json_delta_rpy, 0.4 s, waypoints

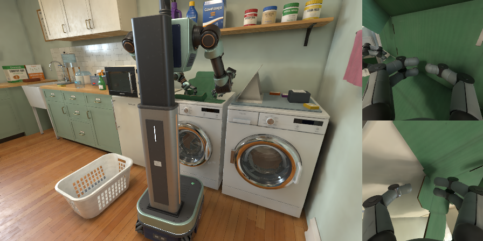R 574 -216 871, 15 45 -88, -77 61 17, 40, tips 0 -29 129, 12 28 131, -12 28 131. L 558 -14 872, -13 -64 -76, 17 74 -65, 11, tips 0 14 128, 12 -14 130, -12 -15 131. Base. Camera -889 -419 1195, 88 33 -35, 34 -94 -3

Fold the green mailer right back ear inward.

{"right": {"position": {"x": 3.1, "y": -0.1, "z": -1.9}, "rotation": {"roll": 0.0, "pitch": 0.1, "yaw": -0.1}, "thumb": {"thumb_x": 0.0, "thumb_y": 0.1, "thumb_z": 0.0}, "index": {"index_x": 0.0, "index_y": 0.1, "index_z": -0.3}, "middle": {"middle_x": 0.0, "middle_y": 0.1, "middle_z": -0.3}}, "left": {"position": {"x": -2.3, "y": -0.6, "z": -12.3}, "rotation": {"roll": -1.3, "pitch": 0.9, "yaw": -0.2}, "grip": 0.20, "thumb": {"thumb_x": 0.0, "thumb_y": 14.0, "thumb_z": 5.0}, "index": {"index_x": 0.0, "index_y": -0.2, "index_z": 0.0}, "middle": {"middle_x": 0.0, "middle_y": -0.3, "middle_z": -0.2}}, "base": {"forward": 0.1, "left": -0.1, "turn_left": 0.0}}
